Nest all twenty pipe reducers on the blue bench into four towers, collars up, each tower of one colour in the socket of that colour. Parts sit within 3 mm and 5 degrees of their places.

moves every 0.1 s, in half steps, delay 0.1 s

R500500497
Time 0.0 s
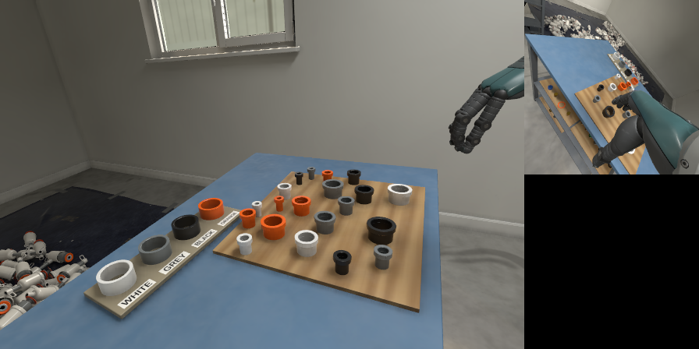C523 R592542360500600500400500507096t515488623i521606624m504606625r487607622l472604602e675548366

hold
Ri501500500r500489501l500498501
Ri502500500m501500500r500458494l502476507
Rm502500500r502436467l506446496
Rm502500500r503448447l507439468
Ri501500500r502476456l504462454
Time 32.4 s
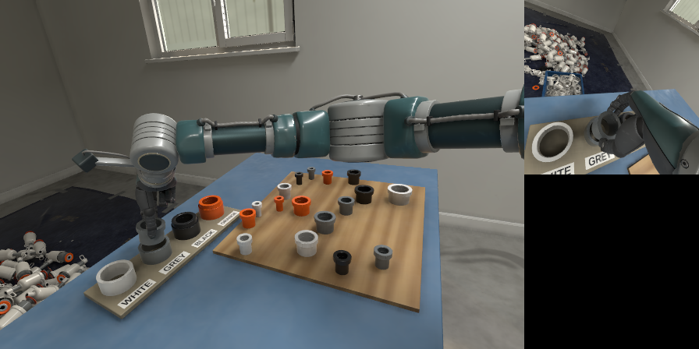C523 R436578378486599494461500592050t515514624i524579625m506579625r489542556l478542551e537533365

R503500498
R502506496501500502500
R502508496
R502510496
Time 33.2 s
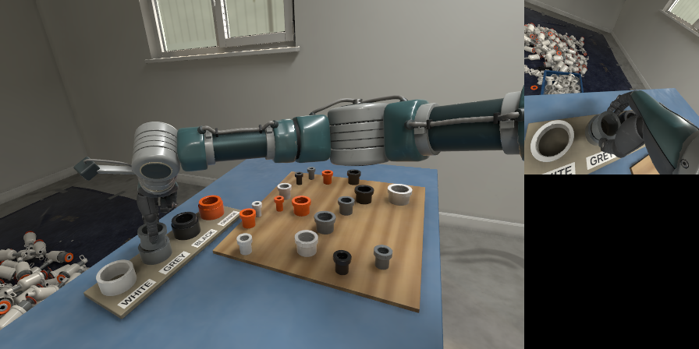C523 R436581378486599495462499592050t515514624i524579625m506579625r489542556l478542551e537535364

R498508494506500488500
R495516494508500484500
R494520492508500484500t501507500i500496500m500497500
R496518495504500489500t499500500i500499500m500499500
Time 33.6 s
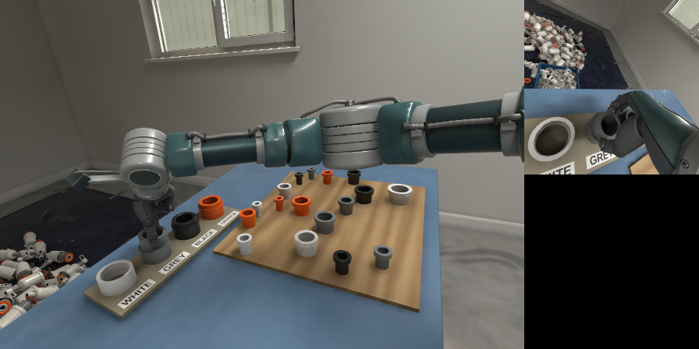C523 R435584378495600499461499592050t515514624i524579625m506579625r489542556l478542551e533534361

R499512496502500493500t500499500i500501500m500501500
R502508499t500498500i500502500m500502500
Rt500498500i500502500m500502500
Rt500497500i500503500m500503500
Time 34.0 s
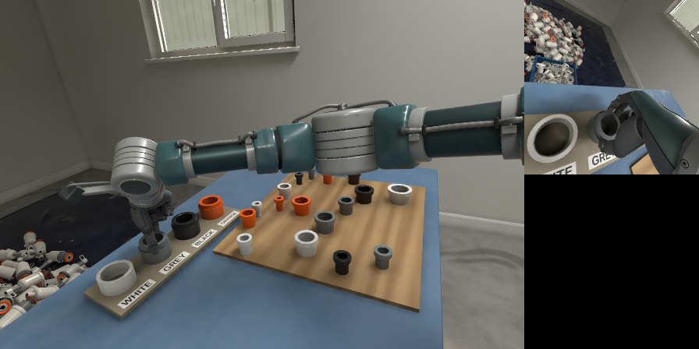C523 R435587378500600501461499592054t515512624i524581626m506581626r489542556l478542551e530535357

Rt500495500i500505500m500505500r500500503l501498502
Rr500499504l500499502
Rr501497504l500499504
Rr500499505l500499503
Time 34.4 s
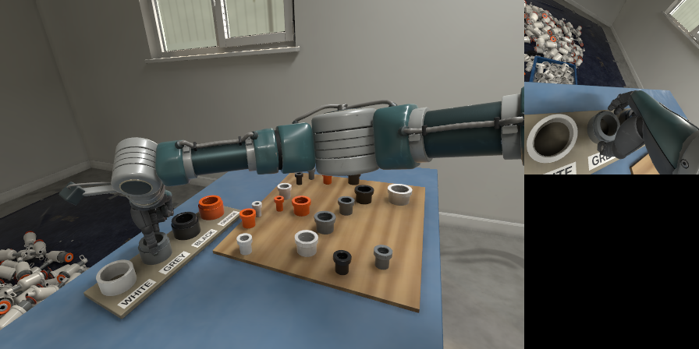C523 R435587378500600501461499592063t515508624i524586626m506586626r490541559l478541553e530535357

R502498496r500500504l501498504
Rr500500504l501498503
R502496496r500500502l501499504
R503496498r500500502l500500502
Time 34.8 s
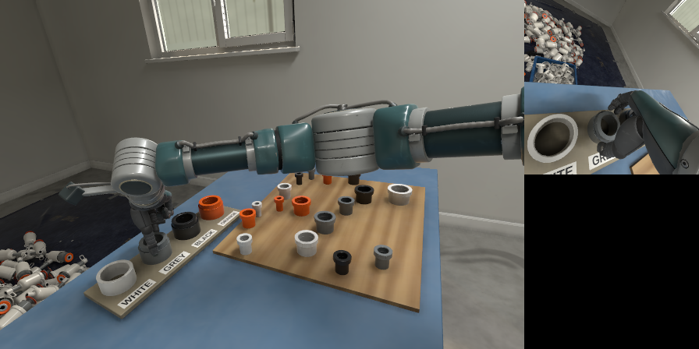C523 R435587377500600501462499592064t515507624i524586626m506586626r490540564l479539557e530535357

Rr500500502
R503498498l500500501
R503494498
R506474498
R513452500
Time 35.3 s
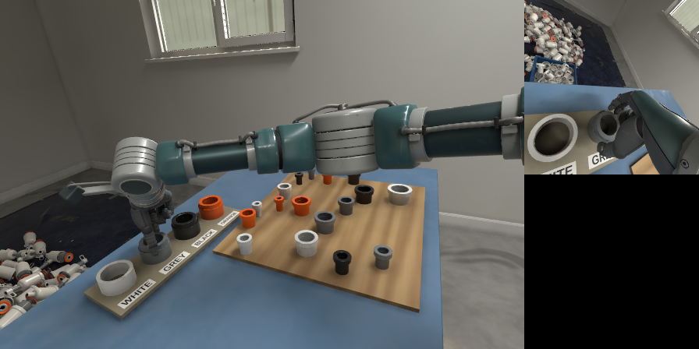C523 R435586377500600501462499592064t515507624i524586626m506586626r490540566l478539559e530535357

R547448509500502500500
R584458522500504500500t500499500i499501500m500501500
R609476528500506500500e591498577
R615488529499508498500e596492570
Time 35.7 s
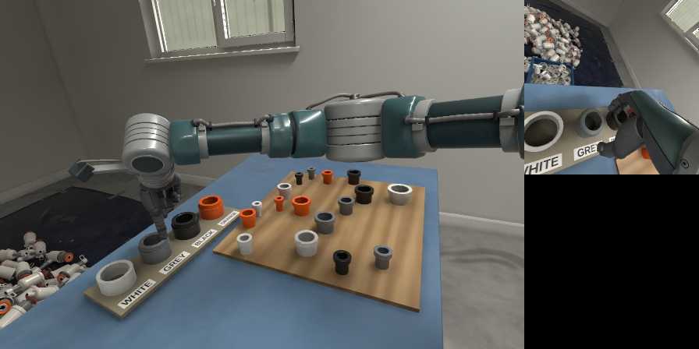C523 R444577380499600501463498593065t515507624i524586626m506587626r490540566l478539560e538533366

R616496527499508498500
R617500529499506498500
R617500529499506498500
R617500529499506498500
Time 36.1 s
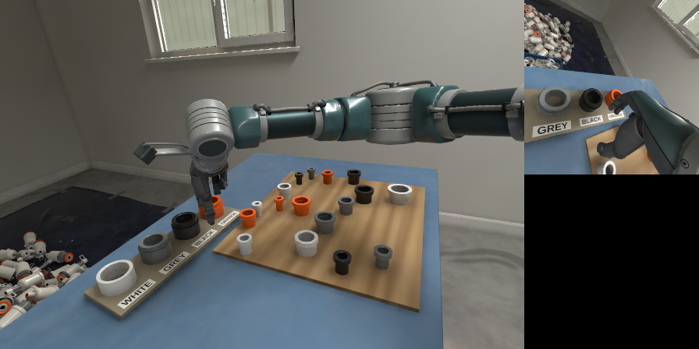C523 R467575386499600501467498594066t515506624i523587626m506587626r490540566l478539560e559532379

R617500529499506498500
R617500529499506498500
R616498530499508498500
R616498530499508498500
